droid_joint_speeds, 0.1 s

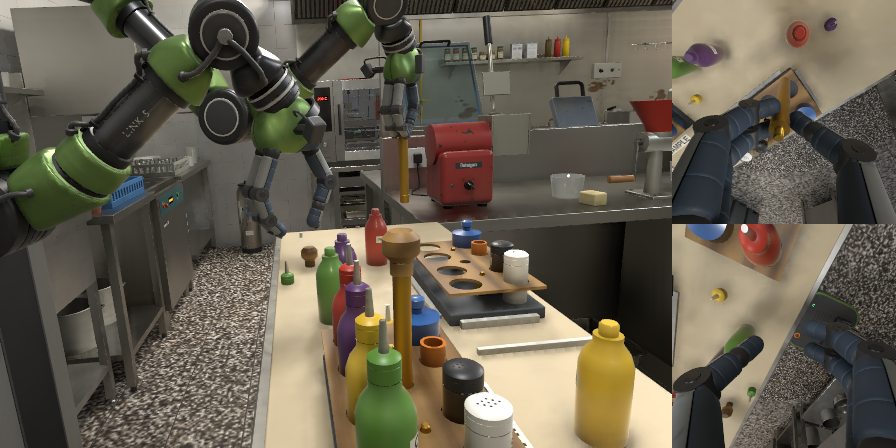R joints 6 -8 137 22 -94 153, 419 -219 1106, 0 0 -100, -88 -48 0, 38, tips 0 -28 145, 12 27 147, -12 26 146. L joints -20 36 92 -38 -107 -132, 639 87 1197, -1 1 -100, 68 73 0, 7, tips 0 12 144, 12 -11 146, -12 -12 146. Torso joints 778. Base. Camera 415 -814 1238, 9 97 -23, 99 -11 -5

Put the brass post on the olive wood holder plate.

[0.00, 0.00, 0.00, 0.00, 0.00, 0.00, 0.70, 0.000, 0.000, 0.000, 0.000, 0.000, 0.000, 0.000, 0.000, 0.000, -0.19, 0.42, -1.00, 0.05, 0.35, 0.51, 1.00, 0.000, 0.000, 0.000, 0.000, 0.000, 0.000, 0.000, 0.000, 0.000, 0.000, 0.000, 0.000, 0.00]
